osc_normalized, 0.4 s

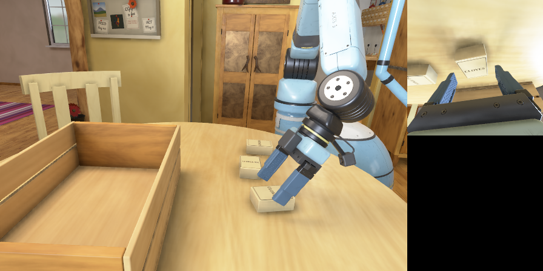R 330 733 807, 53 14 -84, -26 97 0, 84. Camera 411 1231 1091, 13 -93 -35, -99 -14 3

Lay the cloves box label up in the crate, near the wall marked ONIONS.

[0.000, 0.003, -0.115, -0.001, -0.002, 0.018, -0.79]
